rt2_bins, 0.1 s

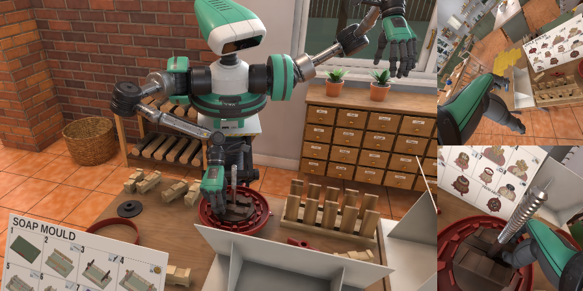R 505 -48 877, 13 17 -98, 94 -32 7, 23, tips 14 27 124, 23 64 126, 6 64 125, -10 43 56, -22 42 51. L 413 431 1306, 0 0 -100, -100 0 0, 96, tips 15 12 123, 21 -106 124, 4 -106 125, -13 -107 122, -28 -104 102. Base. Camera 1321 -72 1598, -86 2 -51, 3 100 -2

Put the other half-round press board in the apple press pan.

0 128 128 128 129 129 128 234 128 128 128 128 128 128 128 128 128 128 128 128 128 128 128 128 128 128 128 128 128 0 128 128 128 128 128 128 128 128 128 128 128 128 128 128 128 128 128 128
